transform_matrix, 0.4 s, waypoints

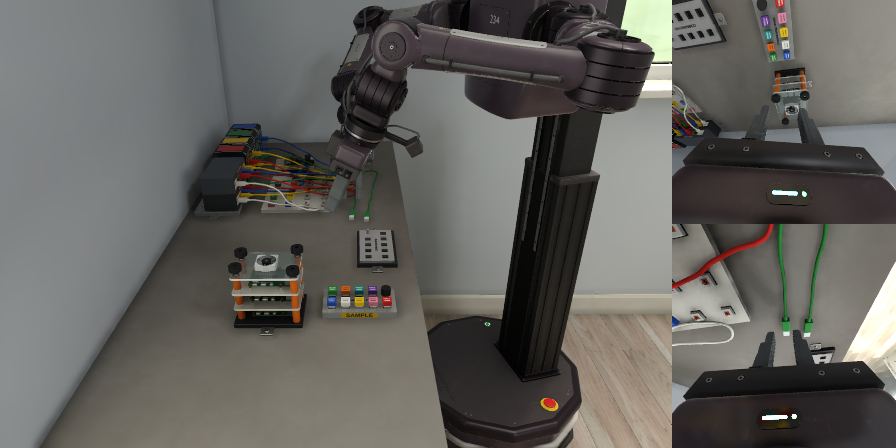R 422 -118 55, 13 36 -93, -95 32 0, 25. L 555 294 249, 34 -17 -93, 47 88 1, 40. Base. Camera 732 1107 640, -19 -86 -47, -97 23 -3
right matrix: -0.300 -0.946 0.126 0.422 -0.876 0.325 0.356 -0.118 -0.378 -0.003 -0.926 0.055; gripper: 0.025
left matrix: -0.816 0.471 0.335 0.555 0.438 0.882 -0.173 0.294 -0.377 0.006 -0.926 0.249; gripper: 0.040
base: 0.000 0.000 0.000

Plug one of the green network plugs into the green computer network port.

right matrix: -0.332 -0.932 0.147 0.422 -0.852 0.363 0.377 -0.107 -0.405 -0.001 -0.914 0.013
left matrix: -0.816 0.471 0.336 0.555 0.438 0.882 -0.173 0.294 -0.378 0.006 -0.926 0.249
